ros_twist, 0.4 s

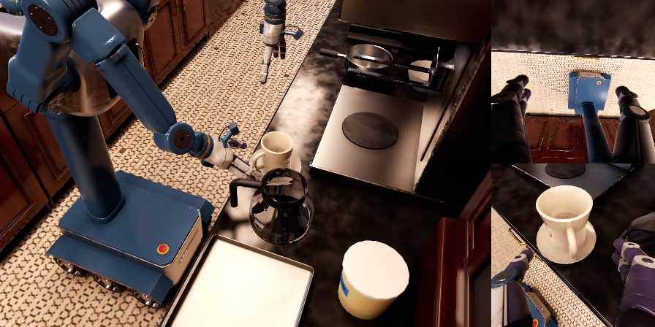R 617 -123 66, 58 53 -62, 69 -72 4, 122, tips 0 -70 145, 12 69 146, -12 69 147. L 546 225 126, 0 0 -100, 0 -100 0, 126, tips 0 75 145, 12 -74 147, -12 -74 147. Camera 850 -777 785, -25 65 -72, 93 37 1

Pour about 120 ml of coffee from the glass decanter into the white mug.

right_twist: {linear: {x: -0.005, y: -0.005, z: 0.007}, angular: {x: 0.00, y: 0.00, z: 0.00}}
right_gripper: {position: 0.122}
right_thumb: {thumb_x: 0.000, thumb_y: 0.000, thumb_z: 0.000}
right_index: {index_x: 0.000, index_y: 0.000, index_z: 0.000}
right_middle: {middle_x: 0.000, middle_y: 0.000, middle_z: 0.000}
left_twist: {linear: {x: 0.000, y: 0.000, z: 0.000}, angular: {x: 0.00, y: 0.00, z: 0.00}}
left_gripper: {position: 0.126}
left_thumb: {thumb_x: 0.000, thumb_y: 0.000, thumb_z: 0.000}
left_index: {index_x: 0.000, index_y: 0.000, index_z: 0.000}
left_middle: {middle_x: 0.000, middle_y: 0.000, middle_z: 0.000}
